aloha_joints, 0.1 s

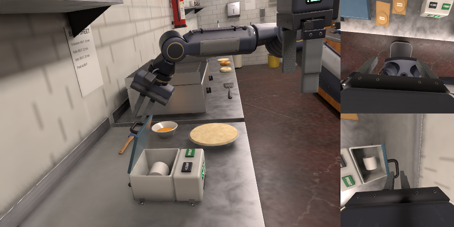R joints -14 48 7 45 -36 61 -69, 726 -124 247, 56 0 -83, 83 0 56, 16. L joints -49 12 -15 68 -14 111 31, 360 112 395, 0 0 -100, 0 -100 0, 110. Torso joints 528. Camera 471 542 507, 22 -91 -35, -97 -19 -13
[-0.861, 0.217, -0.254, 1.192, -0.248, 1.932, 0.542, 1.00, -0.240, 0.835, 0.122, 0.786, -0.625, 1.073, -1.199, 0.14, 0.528]

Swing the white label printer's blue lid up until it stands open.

[-0.861, 0.218, -0.254, 1.192, -0.248, 1.932, 0.542, 1.00, -0.262, 0.740, 0.089, 0.944, -0.617, 1.026, -1.016, 0.14, 0.528]
